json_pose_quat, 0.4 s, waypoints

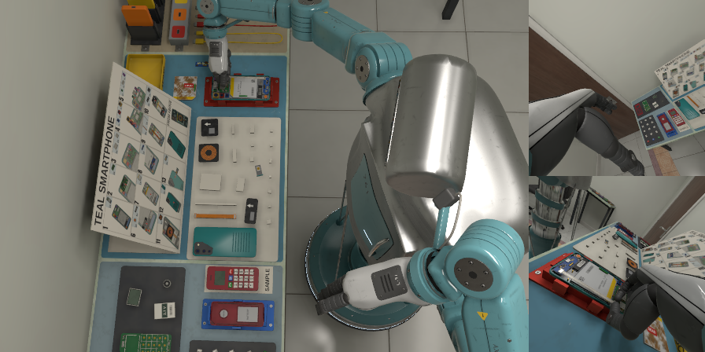R 354 -525 850, -10 11 -99, 38 92 7, 0, tips 17 37 106, 19 55 108, 7 45 64. L 256 198 1483, 0 0 -100, -100 0 0, 96, tips 15 12 123, 21 -106 124, 4 -106 125. Base. Camera 387 268 2296, -4 -32 -95, -97 24 -4
{"right": {"position": [0.354, -0.525, 0.850], "rotation": [0.059, -0.191, -0.979, -0.047], "gripper": 0.000, "thumb": [0.017, 0.037, 0.106], "index": [0.019, 0.055, 0.108], "middle": [0.007, 0.045, 0.064]}, "left": {"position": [0.256, 0.198, 1.483], "rotation": [0.001, 0.707, -0.707, 0.000], "gripper": 0.096, "thumb": [0.015, 0.012, 0.123], "index": [0.021, -0.106, 0.124], "middle": [0.004, -0.106, 0.125]}, "base": [0.000, 0.000, 0.000]}

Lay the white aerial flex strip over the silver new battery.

{"right": {"position": [0.356, -0.521, 0.852], "rotation": [0.070, -0.184, -0.980, -0.043], "thumb": [0.018, 0.041, 0.104], "index": [0.019, 0.052, 0.106]}}
